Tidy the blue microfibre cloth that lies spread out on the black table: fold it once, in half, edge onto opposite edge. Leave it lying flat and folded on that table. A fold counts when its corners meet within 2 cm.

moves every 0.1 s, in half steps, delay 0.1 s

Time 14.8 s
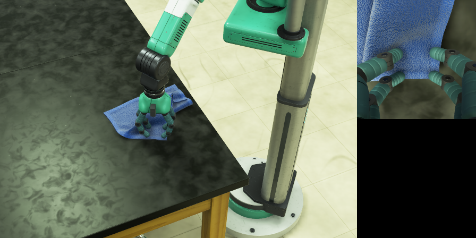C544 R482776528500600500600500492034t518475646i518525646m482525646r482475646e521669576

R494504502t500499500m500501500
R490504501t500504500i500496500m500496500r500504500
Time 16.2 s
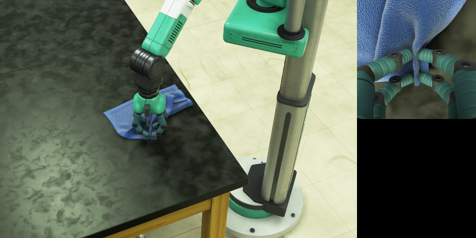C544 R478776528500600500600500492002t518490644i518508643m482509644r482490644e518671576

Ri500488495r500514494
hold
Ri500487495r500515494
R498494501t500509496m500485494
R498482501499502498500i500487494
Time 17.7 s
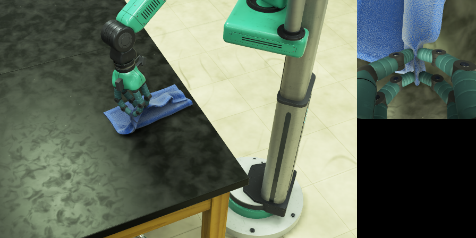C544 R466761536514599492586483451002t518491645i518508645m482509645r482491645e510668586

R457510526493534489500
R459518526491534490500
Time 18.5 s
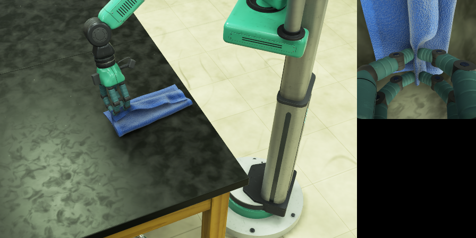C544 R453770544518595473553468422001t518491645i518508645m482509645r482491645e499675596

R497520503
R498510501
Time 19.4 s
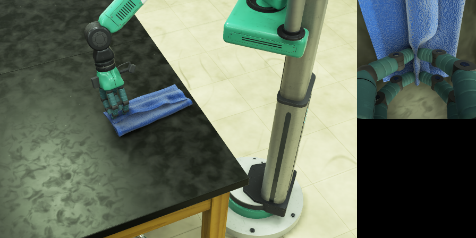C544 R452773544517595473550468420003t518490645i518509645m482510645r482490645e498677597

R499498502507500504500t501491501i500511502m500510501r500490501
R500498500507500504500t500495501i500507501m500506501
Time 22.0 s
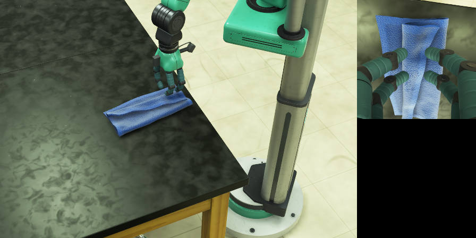C544 R494763563500600500553500415022t519481647i518519647m482519647r482481647e526641596

R513506503
R504502501
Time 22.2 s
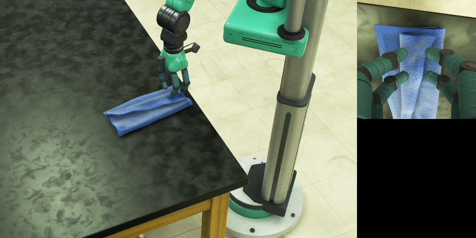C544 R496764564500600500553500415022t519481647i518519647m482519647r482481647e528640596

hold
hold
R494504493505500503500t500493500i500507500m500507500r500493500
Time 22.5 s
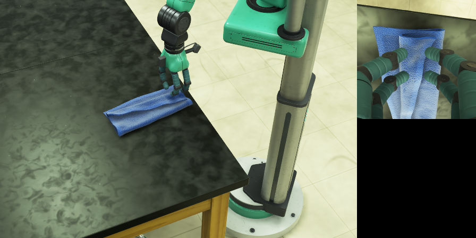C544 R496764564500600500553500415022t519481647i518519647m482519647r482481647e528640596

R488508487510500506500
R485516481515500508500
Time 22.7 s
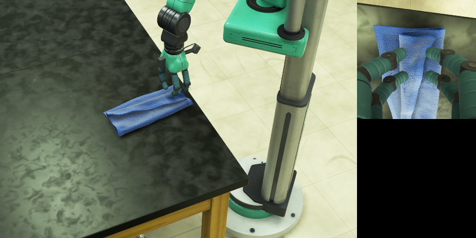C544 R496764563499600502553503415028t519478647i518522647m482521647r482478647e528641595

R482522480516500512500m500503500
R483528484516500512500
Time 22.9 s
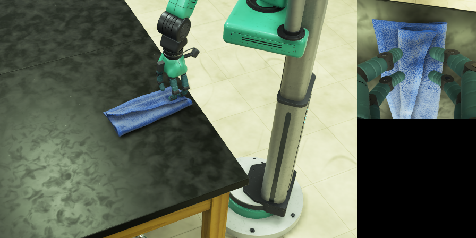C544 R494766561496600508553509416035t519475647i518526647m482525647r482474647e528643592

R486532487515500510500
R488528495
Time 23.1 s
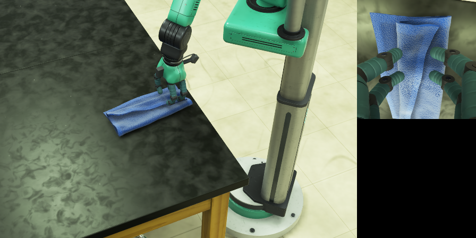C544 R492769560492599513553515416036t519474647i518526647m482526647r482474647e528646588

R490520503505500503500
R491510513
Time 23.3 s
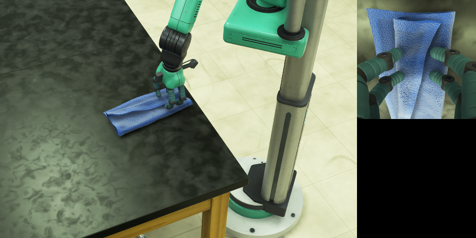C544 R491772559490598516552519417036t519474647i518526647m482526647r482474647e527650586

R489502520
R485500527
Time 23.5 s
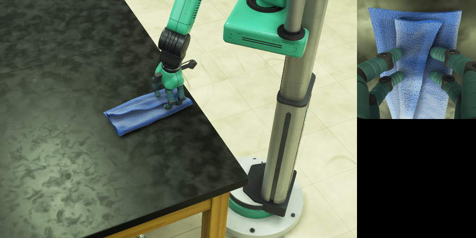C544 R490772561490598517552519417036t519474647i518526647m482526647r482474647e526651585

R480500533
R478498533
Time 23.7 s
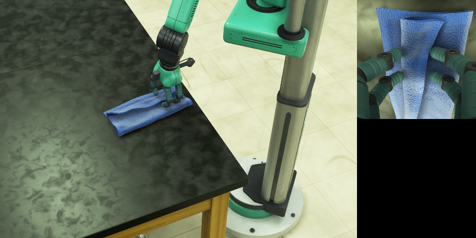C544 R488772564490598516552519417036t519474647i518526647m482526647r482474647e525650587

R479498535
R479498535
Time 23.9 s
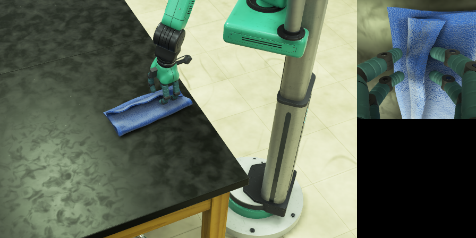C544 R486772567490598516552519417036t519474647i518526647m482526647r482474647e523650589

R479500535
R478500533
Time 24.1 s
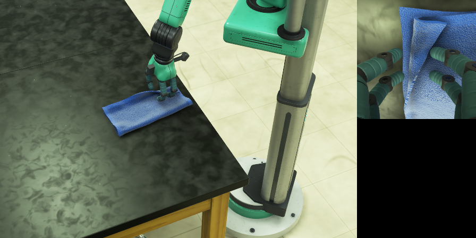C544 R484772571490598516552519417036t519474647i518526647m482526647r482474647e522649591

R479500535
R479498535
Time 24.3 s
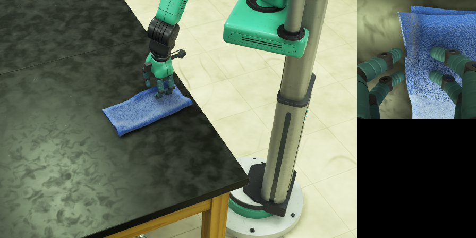C544 R482772574490598516552519417036t519474647i518526647m482526647r482474647e520649593

R479500535
R483500528
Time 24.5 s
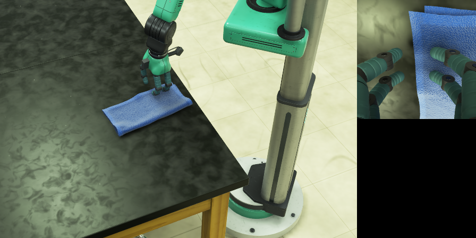C544 R480772578490598516552519417036t519474647i518526647m482526647r482474647e519648595

R489500520
R494498510
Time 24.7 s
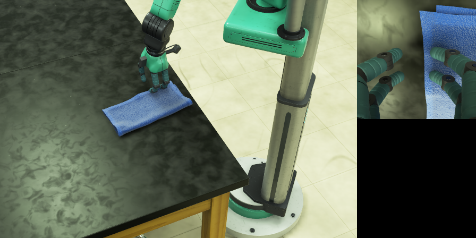C544 R478772580490598516552519417036t519474647i518526647m482526647r482474647e518648597

hold
hold
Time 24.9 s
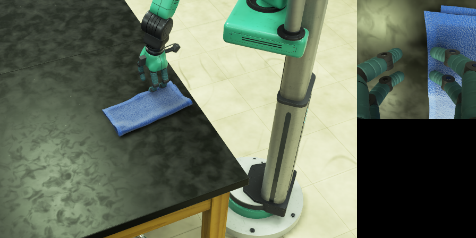C544 R478772581490598516552519417036t519474647i518526647m482526647r482474647e517648598

hold
R509500502493500496500
R518500505485498490500
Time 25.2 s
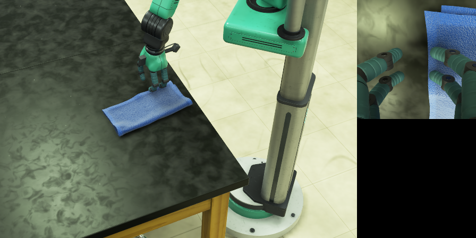C544 R478772581490598516552519417036t519474647i518526647m482526647r482474647e517648598

R525498510475496484500
R529500509472494481500
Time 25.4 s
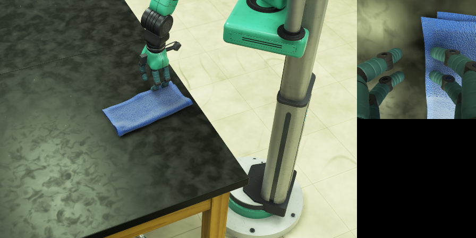C544 R480772582494599510554511416036t519474647i518526647m482526647r482474647e517646600

R529506507469494479500
R526512503470494481500
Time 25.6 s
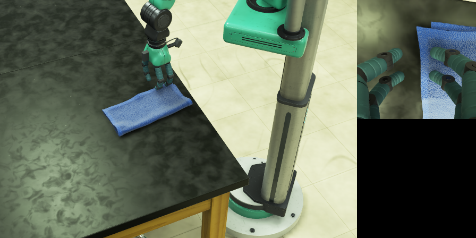C544 R483772582501600500555499417036t519474647i518526647m482526647r482474647e516645604

R519516501477496486500
R513514496485498490500
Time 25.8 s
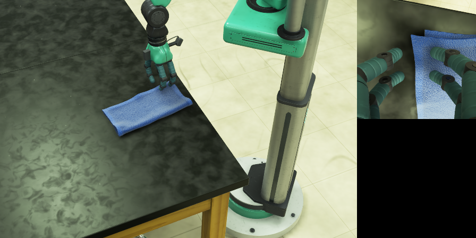C544 R486773582507599490556488418036t519474647i518526647m482526647r482474647e514645607

R511508493
R510504491
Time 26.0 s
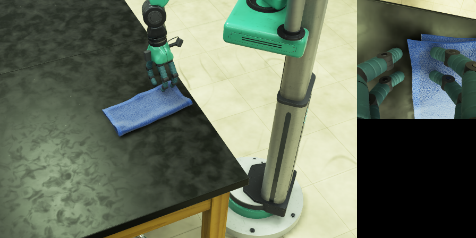C544 R487775582510598486556482419036t519474647i518526647m482526647r482474647e512646608

R511502489
R511500487
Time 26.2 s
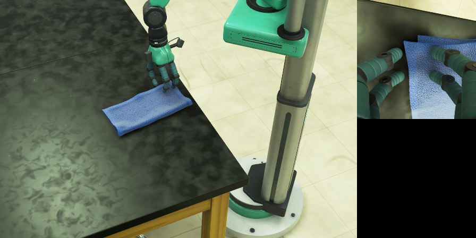C544 R488775581510598485556482419036t519474647i518526647m482526647r482474647e512646608

R510500485
R510500485
